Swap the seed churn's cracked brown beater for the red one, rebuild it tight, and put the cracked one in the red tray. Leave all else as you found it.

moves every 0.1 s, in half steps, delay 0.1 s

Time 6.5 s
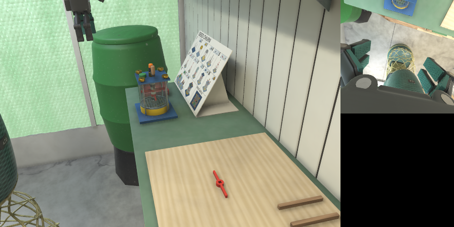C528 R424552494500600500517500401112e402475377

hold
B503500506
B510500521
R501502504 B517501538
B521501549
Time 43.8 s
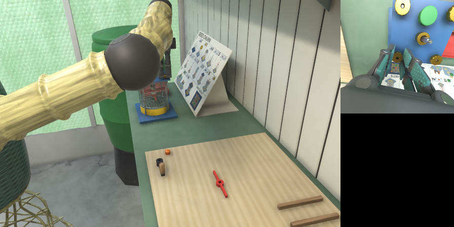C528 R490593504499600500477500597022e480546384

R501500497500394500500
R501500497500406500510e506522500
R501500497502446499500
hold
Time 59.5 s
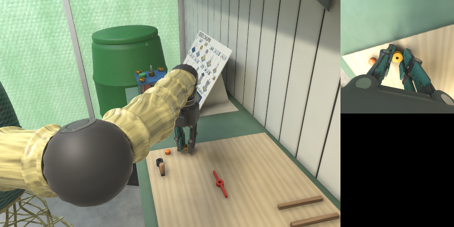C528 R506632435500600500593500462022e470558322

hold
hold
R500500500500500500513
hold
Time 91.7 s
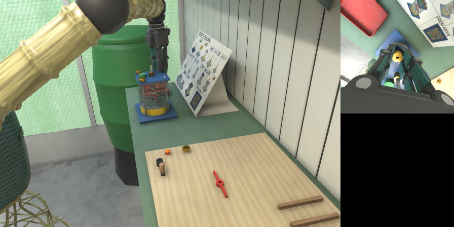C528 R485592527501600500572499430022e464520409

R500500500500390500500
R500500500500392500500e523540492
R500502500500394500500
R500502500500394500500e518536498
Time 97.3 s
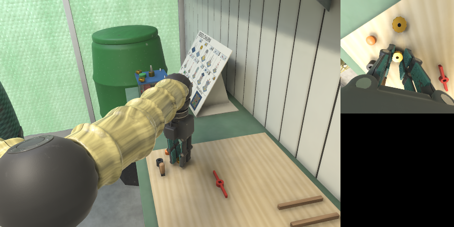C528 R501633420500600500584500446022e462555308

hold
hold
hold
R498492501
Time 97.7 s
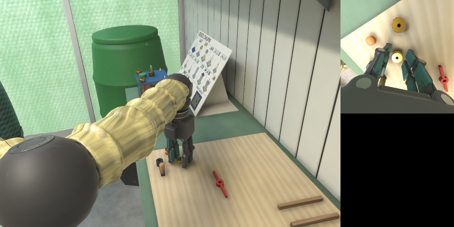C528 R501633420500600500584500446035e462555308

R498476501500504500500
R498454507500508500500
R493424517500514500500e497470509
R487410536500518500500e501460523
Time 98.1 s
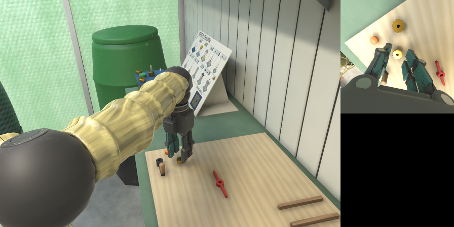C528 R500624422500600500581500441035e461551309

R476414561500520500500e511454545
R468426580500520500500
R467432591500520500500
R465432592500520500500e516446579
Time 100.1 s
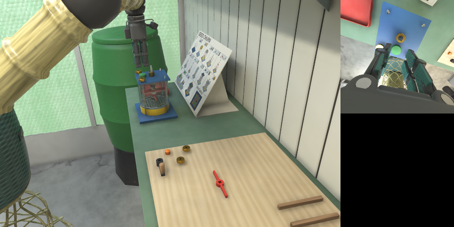C528 R467582511501600499524499403035e462512390

R500506500
hold
hold
hold
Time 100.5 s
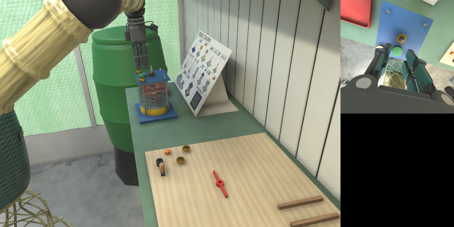C528 R467584511501600500523500403035e462512391

R498514501501500502500
R498532501e511516501
R500542500e513520502
R500540500e511518503
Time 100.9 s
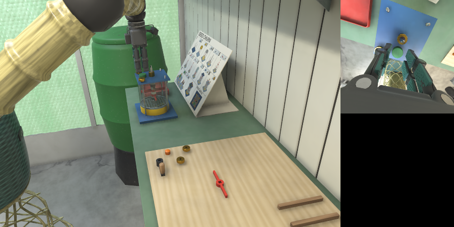C528 R467588511500600500523500403035e463514391

R498528501
R498518501
R500508500
hold
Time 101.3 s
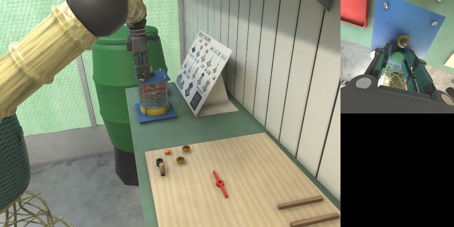C528 R467594511500600500523500403035e465517392

R500500500500498500464
hold
hold
hold
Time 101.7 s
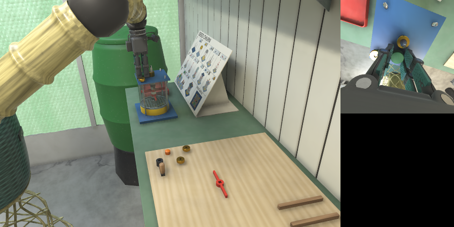C528 R467594511500600500524500403027e465517392

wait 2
R500488500
R500476500
R500456500e492486496
R500446500e491484497
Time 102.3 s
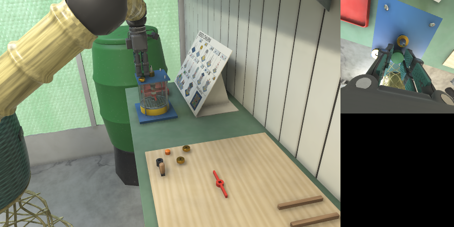C528 R467590511500600500524500403027e464516391

R507442502e489482497
R518448504e491488503
R544466511e500502513
R566488516e507516521
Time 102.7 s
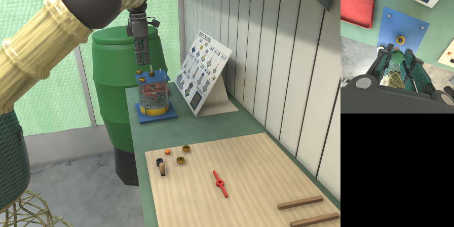C528 R472578512500600500524500403027e463513392

R571504519e510522524
R563516517e511522522
R537534511e513522515
R516554505e515524506
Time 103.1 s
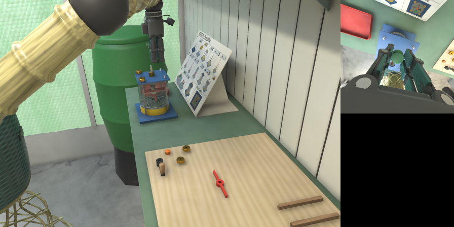C528 R484580515499600500524500403027e464517395

R504558501e513520502
R502546499e511516501
R498530501
R498516501
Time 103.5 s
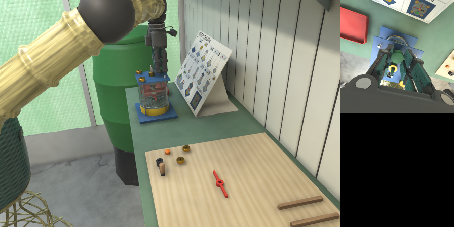C528 R485591515500600500524500403027e467521396

R500506500
hold
hold
R500500500500500500510
R500500500500500500508
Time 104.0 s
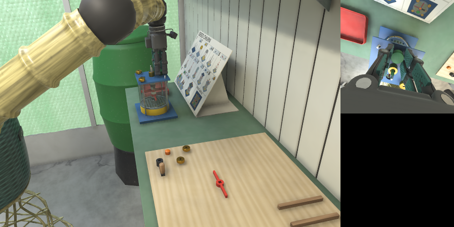C528 R485593515500600500524500403027e468522396

hold
hold
R498492501
R498476501
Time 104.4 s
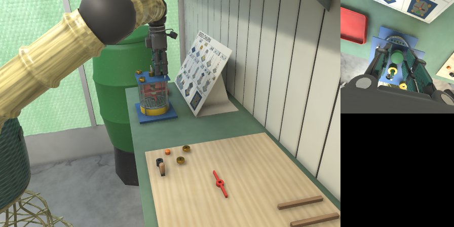C528 R485593515500600500524500403035e468522396

R496456501e492486501
R494440502e487480500
R485444505500514500500e482472504
R471462508500538500500e475466508
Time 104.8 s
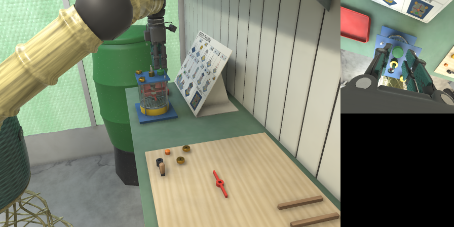C528 R485584515500600500524500403035e466519396

R458482512498560501500e470460512
R447494513498574501500e465456516
R442498517500582500500e459452518
R442500515500586500500e456450519
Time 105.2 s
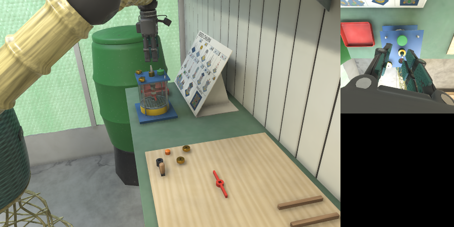C528 R477579517500600500484500401035e460510399

R444502514500582500500e456452519
R450508514501578502500e456456521
R463516510501566502500e464468518
R478518505500550500500e477480512
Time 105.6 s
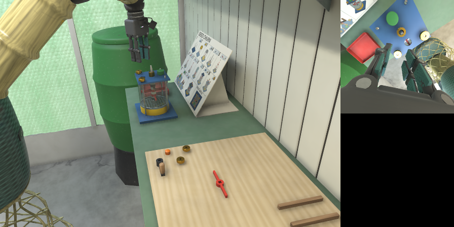C528 R465580521500600500430500429035e450500403

R492516503500532500500
R498514501500518500500
R498508501500510500500
hold
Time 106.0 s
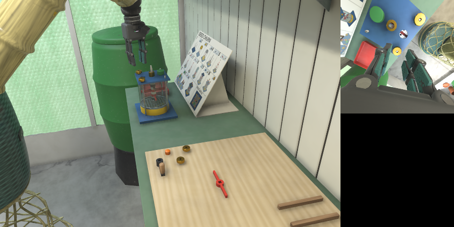C528 R462584521500600500413500450035e446497406

hold
hold
R502510499500514500500
R500524500500526500500
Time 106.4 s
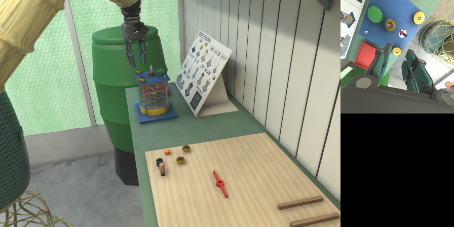C528 R462584521500600500412500452035e446497406

R499536503502522499500
R501540502502514499500e506508506
R502532499
R500520500
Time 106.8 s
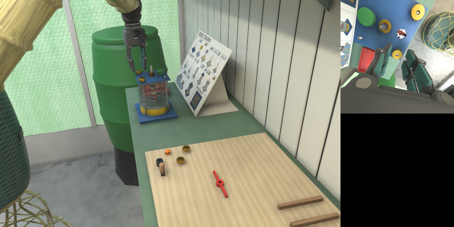C528 R462591522500600500406500466035e445496408

R498506501500500500500
hold
R500500500500500500482
hold
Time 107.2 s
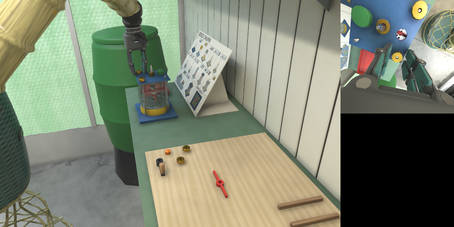C528 R462593522500600500406500467035e446497408

hold
hold
hold
hold
R500500500500454500490e524522490
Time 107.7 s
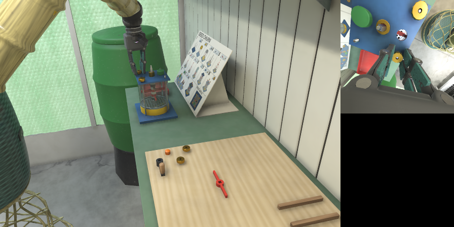C528 R462594521500600500406500467023e446497408

R500498500500408500500e547544482
R500498500500388500500e554554480
R500500500501386502500e553556482
R500500500501388502500e549556484
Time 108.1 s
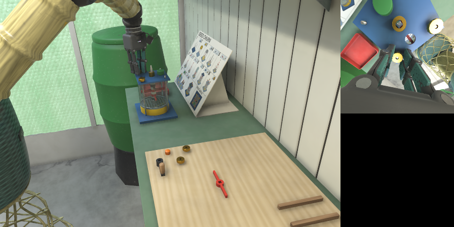C528 R462594522500600500436500423022e453504405

R500500500500388500500e544554487
R500500500500388500500e541554491
R500500500500388500500e537552492
R500500500500388500500e534550493
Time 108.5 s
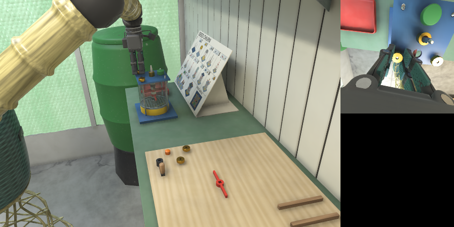C528 R462593522500600500515500401022e462516403

R500500500500388500500e530548496
R500500500500390500500e527546498
R499500498500392500500e525544498
R499500498500394500500e523544499
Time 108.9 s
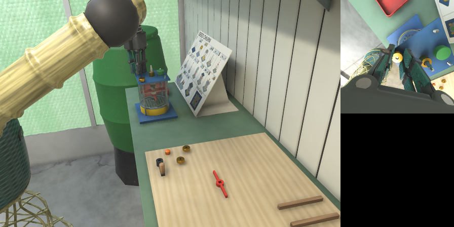C528 R462593522500600500583500444022e469526402

R499500498500394500500
R499500498500394500500e517540501
R499500498500392500500e518542503
R499500498500392500500e517540501
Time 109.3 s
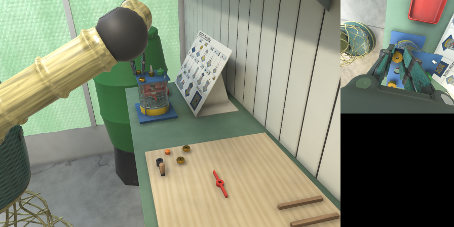C528 R462593522500600500595500530022e474537402

R499500498500394500500e515536501
R499500498500394500500e513534502
R499500498500392500500e511532503
R499500498500392500500e511532501
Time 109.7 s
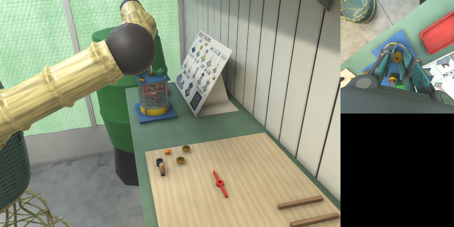C528 R462593522500600500554500584022e476542402

R501500497500394500500e511532501
R501500497500394500500e509532503
R501500497500394500500
R501500497500394500500e507526502
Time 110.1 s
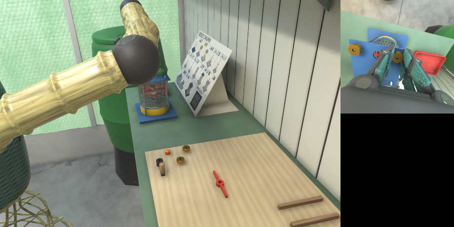C528 R462593522500600500477500597022e478549403

R501500497500392500500e509532501
R501500497500406500510
R501500497500446500500
hold
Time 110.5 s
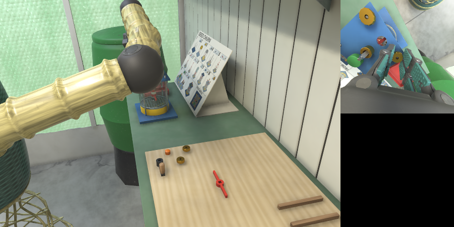C528 R462593522500600500416500555024e480554404

hold
R496500501500514500500e501504502
R498500501500552500500
R500500500500588500500e496482495
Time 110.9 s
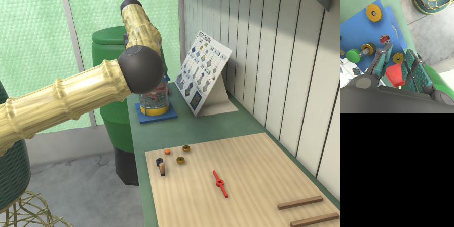C528 R462593521500600500414500551032e480555404

R500498500500604500500e494478496
R498500501500608500500e492472496
R500498500500608500500e492470494
R498498501500606500500e492472494
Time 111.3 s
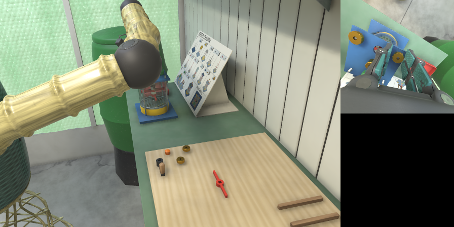C528 R462593521500600500469500595032e479550403

R500500500500606500500e491470497
R500500500500608500500e490468495
R500498500500608500500e490468495
R498498501500606500500
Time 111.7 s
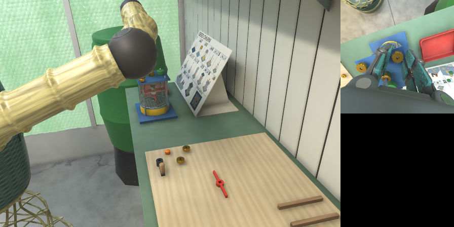C528 R462593521500600500547500588032e477543402

R499498503500606500500e486464496
R498498501500606500500e487468498
R500500500500606500500e484466497
R500500500500606500500e482462497
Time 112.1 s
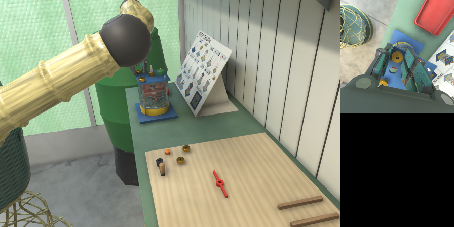C528 R462593521500600499596500528032e474536402

R500498500500606500500e482462497
R498498501500608500500
R498500501500608500500e477458501
R498498501500610500500e477460501
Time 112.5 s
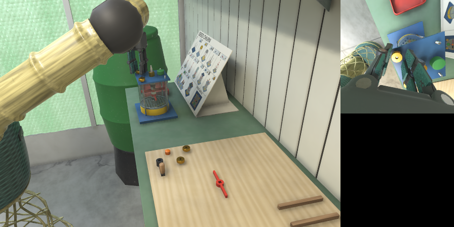C528 R462593521500600500587500451032e469527402

R500498500501612502500e475458500
R502498499500612500500e469452502
R500498500500610500500e466452505
R498498501500612500500e465450508
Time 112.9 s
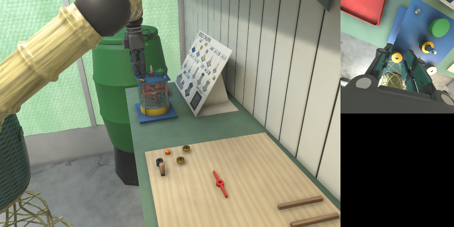C528 R462593521500600500513500401032e462515403

R498500501500612500500
R500500500500612500500e458448512
R500498500500612500500e456452513
R500498500500612500500e451452516
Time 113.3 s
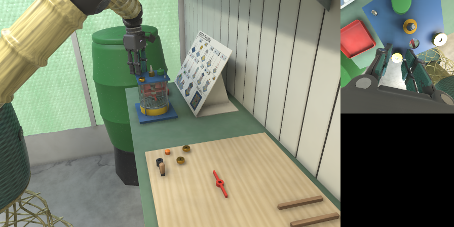C528 R462593521500600500443500418032e455506405

R500498500500590500500
R498498501500546500500
hold
hold
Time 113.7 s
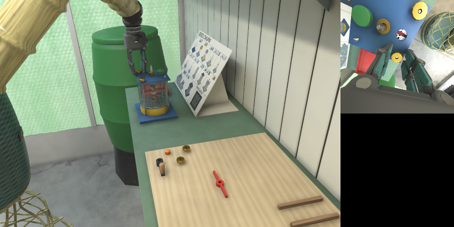C528 R462593521500600500406500466032e446498408

R500500500500500500485
hold
hold
hold
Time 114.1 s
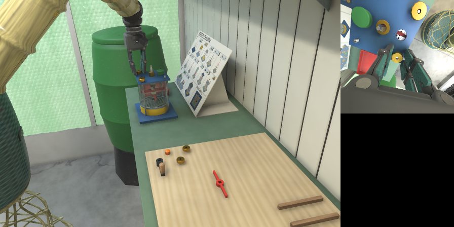C528 R462593521500600500406500467023e446498408

hold
hold
R498500501500454500490e528524489
R498500501500406500500e551546481
R500500500501388502500e554554480
